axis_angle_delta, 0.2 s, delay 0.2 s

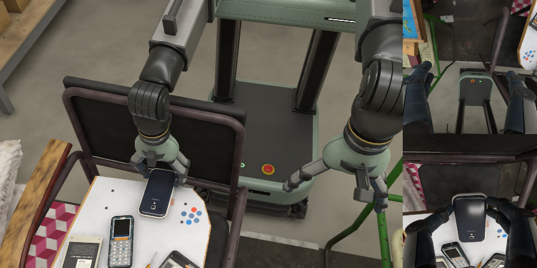R 583 -226 18, 1 2 -100, -1 100 2, 56, tips 0 -37 145, 12 36 146, -12 37 146. L 661 107 188, 0 0 -100, 0 -100 0, 126, tips 0 75 145, 12 -74 147, -12 -74 147. Camera 1014 -54 739, -61 -12 -78, -19 98 0

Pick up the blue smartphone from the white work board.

right position: -1.5 0.0 -0.1; rotation: -0.16 0.99 0.00 0.5; gripper: 5.5; thumb: 0.0 -0.1 0.0; index: 0.0 0.1 0.0; middle: 0.0 0.1 0.0
left position: 0.1 0.0 0.0
